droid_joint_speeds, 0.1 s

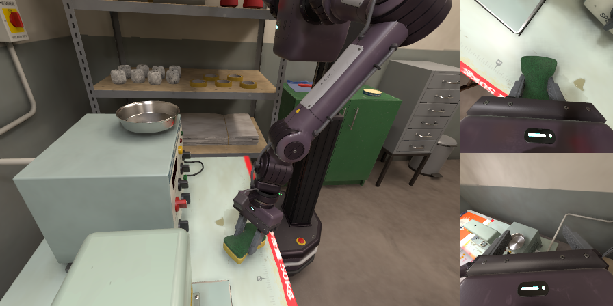R joints 131 32 -87 120 -58 -16 -22, 487 71 633, 75 53 -39, 54 -84 -11, 110. L joints 42 87 -98 89 -19 -12 -56, 326 564 18, 26 17 -95, 56 -83 1, 43. Torso joints 815. Camera 427 937 503, -12 -85 -51, -99 11 5

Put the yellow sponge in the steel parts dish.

[-0.01, 0.01, 0.00, 0.00, 0.01, 0.00, -0.01, 0.00, 0.12, -0.22, 0.14, -0.22, -0.26, 0.01, 0.02, 0.62, 0.000]
